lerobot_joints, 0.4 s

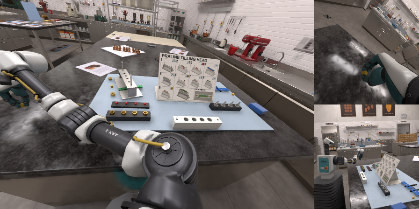R joints 76 13 54 28 -88 -28, 730 -290 61, 5 5 -100, 90 44 7, 8, tips 15 34 124, 24 56 126, 6 57 125, -10 43 55, -22 42 50. Torso joints 236. Base. Head -75 38. Camera 82 -87 442, 12 -76 -64, -96 -26 13
{"j1.pos": 76.4, "j2.pos": 12.5, "j3.pos": 53.7, "j4.pos": 28.2, "j5.pos": -87.8, "j6.pos": -28.0, "grip.pos": 8, "thumb_x.pos": 15.2, "thumb_y.pos": 33.9, "thumb_z.pos": 124.5, "index_x.pos": 23.7, "index_y.pos": 56.4, "index_z.pos": 125.5, "middle_x.pos": 6.2, "middle_y.pos": 56.7, "middle_z.pos": 125.1, "ring_x.pos": -9.9, "ring_y.pos": 43.3, "ring_z.pos": 55.4, "little_x.pos": -21.8, "little_y.pos": 41.9, "little_z.pos": 50.5, "t1.pos": 236.2, "forward.pos": 0.0, "left.pos": 0.0, "turn_left.pos": 0.0, "pan.pos": -74.7, "tilt.pos": 37.7}

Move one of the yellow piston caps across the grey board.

{"j1.pos": 76.3, "j2.pos": 12.2, "j3.pos": 54.2, "j4.pos": 27.8, "j5.pos": -88.0, "j6.pos": -27.7, "grip.pos": 0, "thumb_x.pos": 17.8, "thumb_y.pos": 54.1, "thumb_z.pos": 117.4, "index_x.pos": 21.4, "index_y.pos": 45.3, "index_z.pos": 121.4, "middle_x.pos": 5.4, "middle_y.pos": 48.1, "middle_z.pos": 120.5, "ring_x.pos": -10.0, "ring_y.pos": 43.6, "ring_z.pos": 55.3, "little_x.pos": -21.1, "little_y.pos": 41.1, "little_z.pos": 51.2, "t1.pos": 236.2, "forward.pos": 0.1, "left.pos": 24.4, "turn_left.pos": -3.6, "pan.pos": -74.7, "tilt.pos": 37.7}
